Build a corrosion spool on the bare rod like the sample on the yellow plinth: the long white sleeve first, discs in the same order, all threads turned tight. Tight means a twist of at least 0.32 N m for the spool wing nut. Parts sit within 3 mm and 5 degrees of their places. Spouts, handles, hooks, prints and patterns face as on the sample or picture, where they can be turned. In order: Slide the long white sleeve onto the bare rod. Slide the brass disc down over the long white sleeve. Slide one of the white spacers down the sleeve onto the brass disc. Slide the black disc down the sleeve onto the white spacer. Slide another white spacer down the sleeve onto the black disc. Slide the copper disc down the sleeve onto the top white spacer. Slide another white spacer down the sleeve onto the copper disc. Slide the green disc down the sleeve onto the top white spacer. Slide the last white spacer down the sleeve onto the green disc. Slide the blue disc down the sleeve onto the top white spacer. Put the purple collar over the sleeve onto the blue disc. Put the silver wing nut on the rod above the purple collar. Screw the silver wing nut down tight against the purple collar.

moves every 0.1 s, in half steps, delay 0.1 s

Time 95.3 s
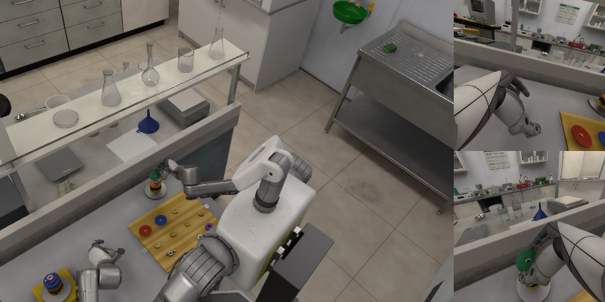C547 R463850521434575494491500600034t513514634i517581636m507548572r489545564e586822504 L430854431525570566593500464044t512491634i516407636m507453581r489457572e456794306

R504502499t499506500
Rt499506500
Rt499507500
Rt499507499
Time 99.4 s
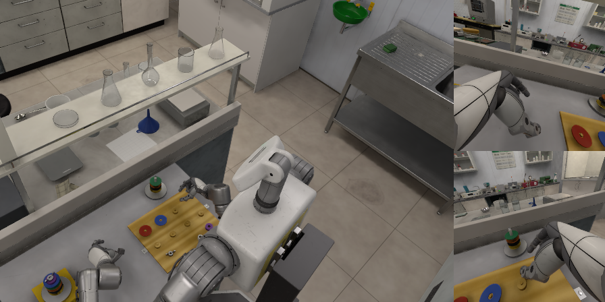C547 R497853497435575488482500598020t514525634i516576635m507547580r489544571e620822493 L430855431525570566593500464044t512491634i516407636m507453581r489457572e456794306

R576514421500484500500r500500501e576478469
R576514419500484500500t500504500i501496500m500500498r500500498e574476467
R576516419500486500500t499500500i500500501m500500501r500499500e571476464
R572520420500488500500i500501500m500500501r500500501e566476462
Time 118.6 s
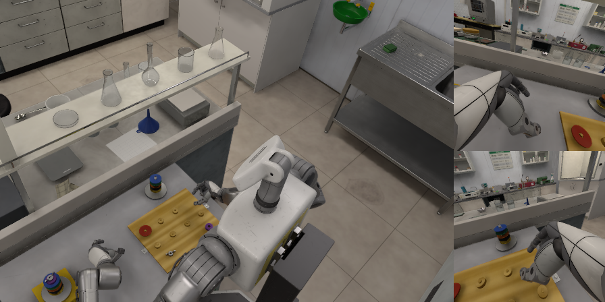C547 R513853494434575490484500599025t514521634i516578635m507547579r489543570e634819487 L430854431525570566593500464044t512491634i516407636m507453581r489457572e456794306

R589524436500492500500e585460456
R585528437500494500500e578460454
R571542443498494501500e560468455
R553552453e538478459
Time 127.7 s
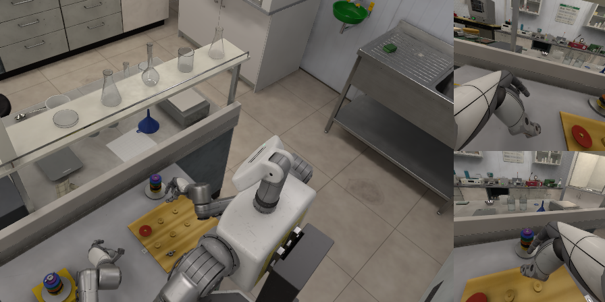C547 R480847488451587493478496597016t515528634i516573635m507547580r489543572e592828492 L430854431525570566593500464044t512491634i516407636m507453581r489457572e456794306

R514514406509480468500e450510471
R514514406509480468500e446510466
R514516402510480470500e446510458
R515518397508480471500e448510451
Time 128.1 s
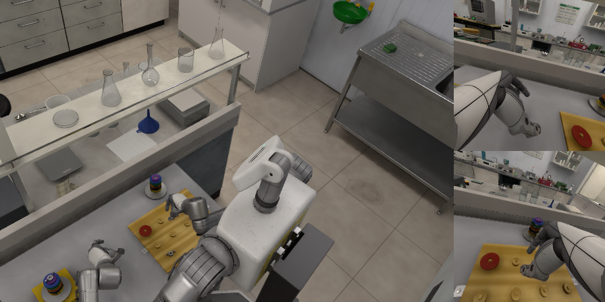C547 R484851469472596494463495593016t515528634i516573635m507547581r489544572e583831485 L430854431525570566593500464044t512491634i516407636m507453581r489457572e456794306

R517522395507482473500e454508443
R516528399508484477500e462508443
R514542414505488482500e474508449
R512552436502492487500e488506460
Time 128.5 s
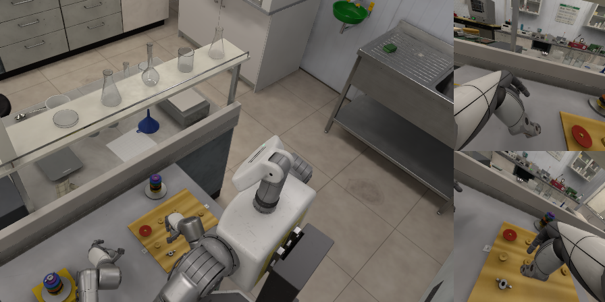C547 R488856447492600498451497587016t515528634i516573635m507547581r489544572e573833474 L430855430525570566593500464044t512491634i516407636m507453581r489457572e456794306

R510552464502494491500e498504478
R505542488500496494500
R502524499
hold
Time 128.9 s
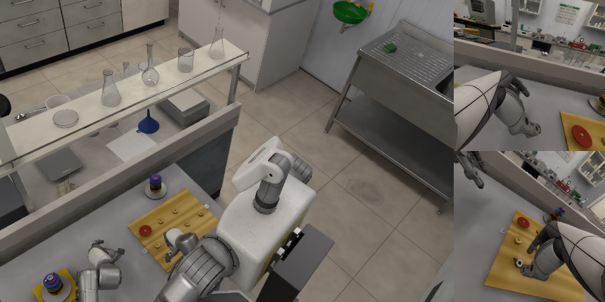C547 R490867438500600500447500585016t515528634i516573635m507547581r489544572e572834468 L430855430525570566593500464044t512491634i516407636m507453581r489457572e456794306

hold
hold
R502510499
R504524499
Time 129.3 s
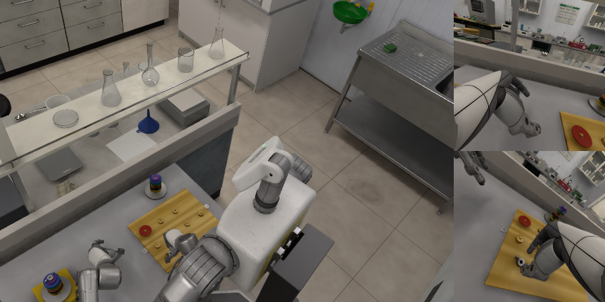C547 R489868438500600500447500585016t515528634i516573635m507547581r489544572e572834468 L430855431525570566593500464044t512491634i516407636m507453581r489457572e456794306

R504526501
R502522501
R502520501
R504520501
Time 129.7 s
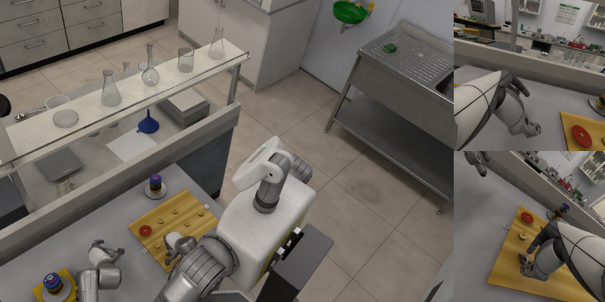C547 R490873438500600500447500585016t515528634i516573635m507547581r489544572e574834468 L430855431525570566593500464044t512491634i516407636m507453581r489457572e456794306

R504512499
hold
Rt500503500i500499500
Rt501506500i500495500
hold
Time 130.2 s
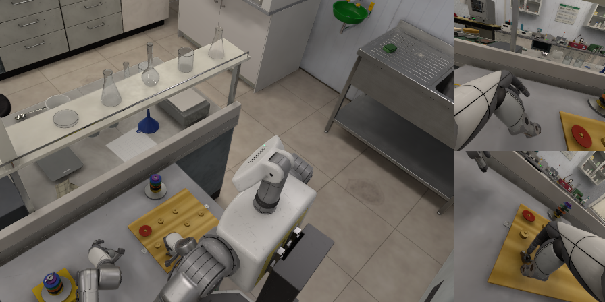C547 R490875438500600500447500585016t515528634i516573635m507547581r489544572e574834467 L430854431525570566593500464044t512491634i516407636m507453581r489457572e456794306

Rt501506500i500494500
Rt501505500i501494500
Rt501504500i501493500
Rt501505500i501492499
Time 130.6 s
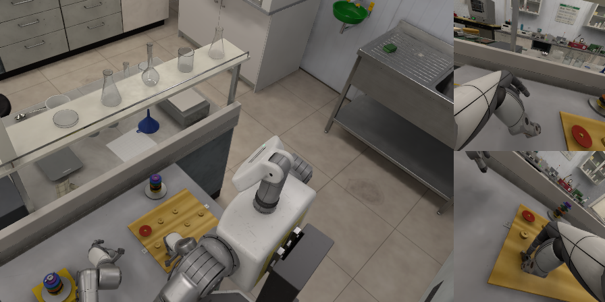C547 R489875438500600500447500585007t516535635i516570636m507547581r489544572e574834468 L430855431525570566593500464044t512491634i516407636m507453581r489457572e456794306

Rt500503499i501493498m500500499r500500499
Rt500506498i501491497m500500497r500500497
Rt500506498m500500496r500500497
Rt501508498i502491498r500500497
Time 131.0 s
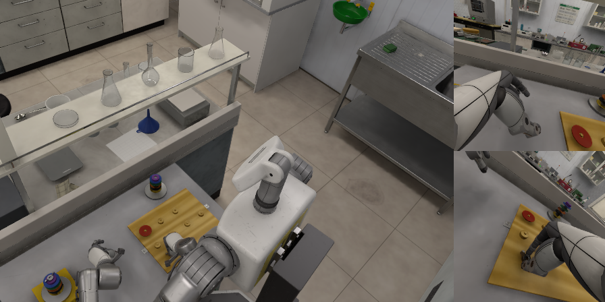C547 R489875438500600500447500585005t516536635i516568636m507547579r489544570e574834468 L430855431525570566593500464044t512491634i516407636m507453581r489457572e456794306

Rt501507498m500500497r500500497
Ri501491498m500500497r500500497
R502498499 L503498503
R502482501t501507498m500500497r500501498e492496507 L508500519
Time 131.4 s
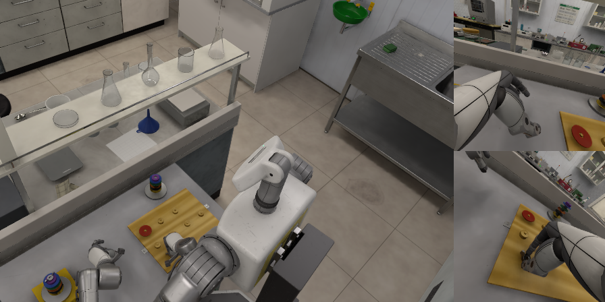C547 R490875438500600500447500585005t516537634i517568636m507547576r489544567e574834467 L430854431525570566593500464044t512491634i516407636m507453581r489457572e456794306

R503462503 L513504538500502500500
R500448515500498500500 L518506561498506501500
R495446531 L524508580498508501500
R489452555500498500500 L528510594498510501500
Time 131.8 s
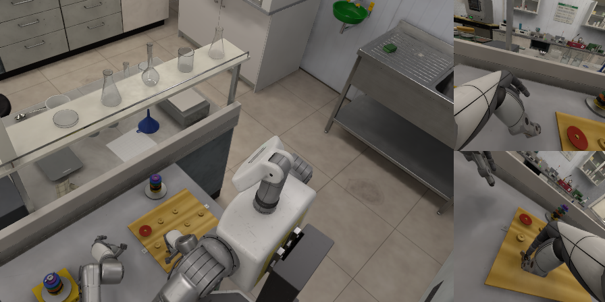C547 R489869439500600500446500584005t516536634i516568636m507547572r489545564e573834469 L432856438527571566593500463044t512491634i516407636m507453581r489457572e455798312

R486458577500496500500e491486559 L528510600496512501500
R483464595500492500500e493480575 L529510602496514499500
R479468602500490500500e501474579 L529510602496516499500
R479468604500488500500e505470580 L529510602496518499500
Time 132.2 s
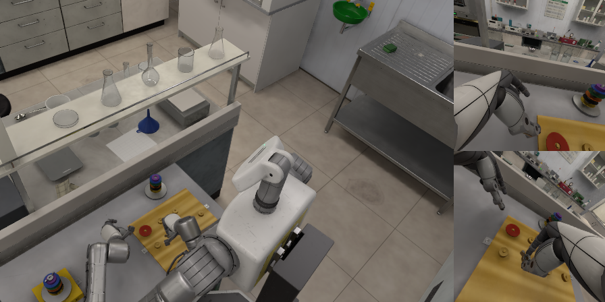C547 R486860454500600500443500582005t516536634i516568636m507547572r489545564e572831480 L438858459533572562589498455044t512491634i516407636m507453581r489457572e450805331

R481468604502486501500e508466581 L529510602496520501500
R481468604502484501500e510464583 L528510600496518501500
R479468604500482500500e512458582 L528510600496516501500
R479468604500482500500e513456580 L530510602498512499500
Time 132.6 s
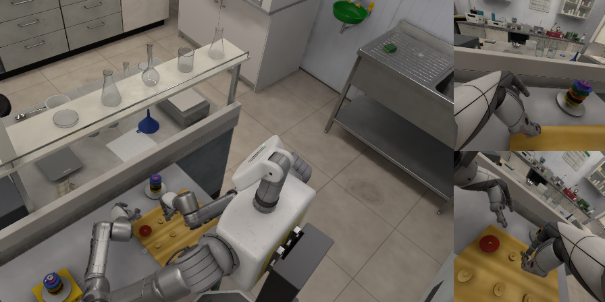C547 R481853477500600500435500576005t516536634i516568636m507547572r489545564e574824497 L443861480541573554582497443044t512491634i516407636m507453581r489457572e443804354

R481470604501484502500e514454573 L530510600498510501500
R482472606501486502500e514452567 L530514587498508501500
R479476604501488502500e510452562 L530516572
R481484597501492502500e507456552 L532522557
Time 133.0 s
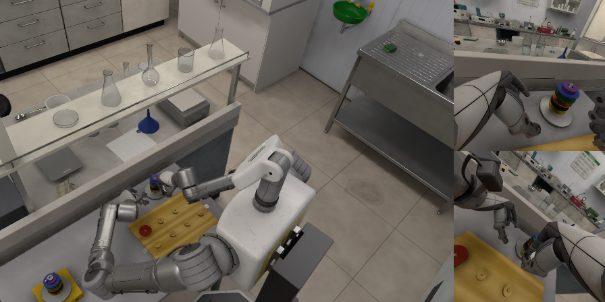C547 R476848499501600500426500568005t516536634i516568636m507547572r489545564e576814513 L450865501546574549577495436044t512491634i516407636m507453581r489457572e442801377

R483488589501494502500 L535526548
R487492569500496500500 L535526542
R492496548 L534526536
R494500523501498502500 L526522524
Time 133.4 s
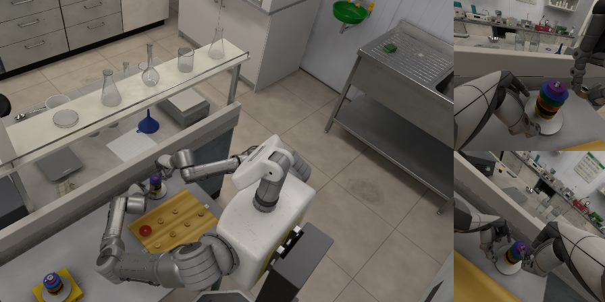C547 R472845517500600500423500564005t516536634i516568636m507547572r489545564e578806522 L456870512546574549576495436044t512491634i516407636m507453581r489457572e448804389

R498498507 L516518512
L507516502
L501514498
L503520495i500502500m500500499r500500499
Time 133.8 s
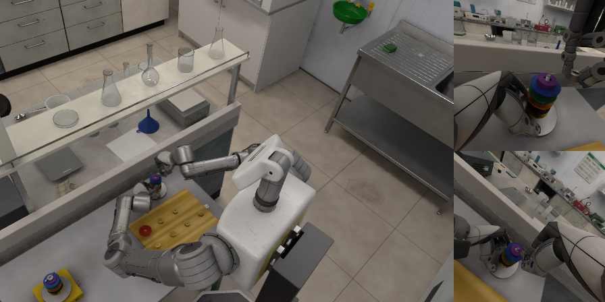C547 R471845522500600500422500563005t516536634i516568636m507547572r489545564e578805523 L460874517545574549577496436044t512491634i517408636m507453581r489457572e452805395

L503526495t500488499i500513499m500500497r500500497
L503528495t501478498i501524497m500500496
Lt501475497i501525497r500500497
Lt501479498i500512498m500500497r500500497
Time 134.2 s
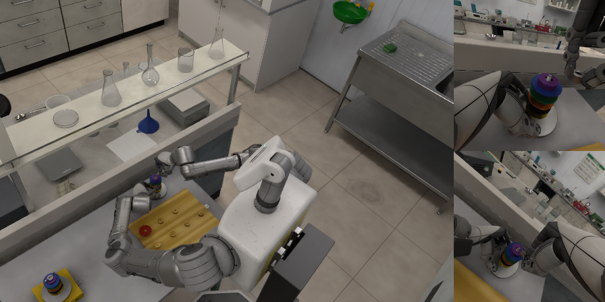C547 R471845521500600500422500563005t516536634i516568636m507547572r489545564e578805523 L460874517546573550577495436040t512491634i518415635m507453578r489457569e452805396

Lt502482499i500509499m500500497r500500497
Lt501486500i499505500m500500497r500500497
Lt501489500i499502500m500500497r500500497
Lt501490500i499500500m500500497r500499497
